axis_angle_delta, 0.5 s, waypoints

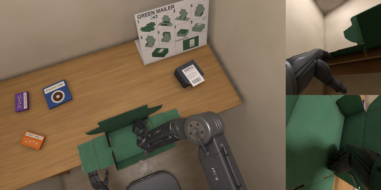R 506 -84 814, 21 -53 -82, 65 70 -28, 0, tips 12 30 105, 17 40 102, 3 42 104, -11 40 101, -23 42 92. L 387 203 750, 94 -18 -29, -34 -43 -83, 81, tips 13 11 103, 17 -89 104, 4 -89 105, -11 -90 102, -24 -88 86. Base. Camera 354 -27 1788, 32 -11 -94, -35 -94 0

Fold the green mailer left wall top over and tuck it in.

right position: -0.1 0.2 -0.6; rotation: -0.21 0.92 0.32 0.4; thumb: 0.2 1.7 -0.6; index: 0.1 0.0 0.1; middle: 0.1 0.0 -0.1; ring: 0.1 -0.1 0.0; little: 0.0 0.0 0.0
left position: -0.3 -0.7 7.2; rotation: 0.51 0.77 -0.38 8.6; gripper: 5.9; thumb: 0.0 -2.3 0.2; index: 0.0 1.4 0.3; middle: 0.0 0.8 0.0; ring: 0.0 0.8 0.0; little: 0.0 0.5 0.3
base: 0.0 0.0 0.0
